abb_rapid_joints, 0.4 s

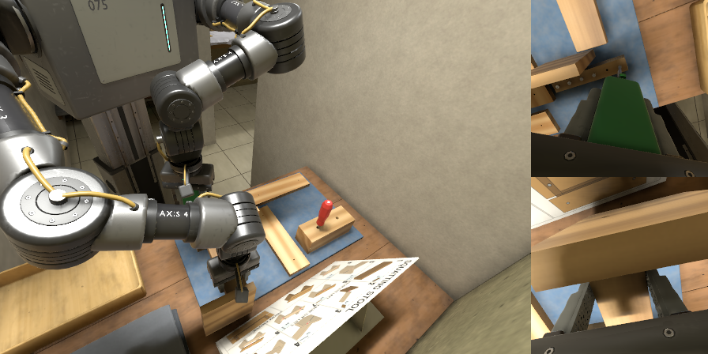R joints 69 13 -97 71 -72 -14 -8, 527 -126 98, -3 1 -100, -43 -90 0, 55. L joints 91 -17 -111 101 -69 -3 -28, 350 -80 226, 1 0 -100, -81 -58 -1, 42. Torso joints 914. Base. Camera 712 -336 723, -38 63 -68, 81 58 9
T_ROB_R: MoveAbsJ [68.9,13.2,-97.3,70.9,-72.1,-13.7,-8.0], vmax, fine, tool0;
T_ROB_R: g_MoveTo 54.8;
T_ROB_L: MoveAbsJ [91.3,-16.6,-110.5,101.0,-69.4,-2.9,-27.7], vmax, fine, tool0;
T_ROB_L: g_MoveTo 41.8;
Set_torso [913.5];
Set_base [0.0,0.0,0.0];

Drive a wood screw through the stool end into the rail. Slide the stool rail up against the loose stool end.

T_ROB_R: MoveAbsJ [68.8,12.2,-97.5,69.4,-71.7,-13.8,-8.4], vmax, fine, tool0;
T_ROB_R: g_MoveTo 44.8;
T_ROB_L: MoveAbsJ [91.4,-16.5,-110.4,101.2,-69.5,-2.9,-27.5], vmax, fine, tool0;
T_ROB_L: g_MoveTo 32.2;
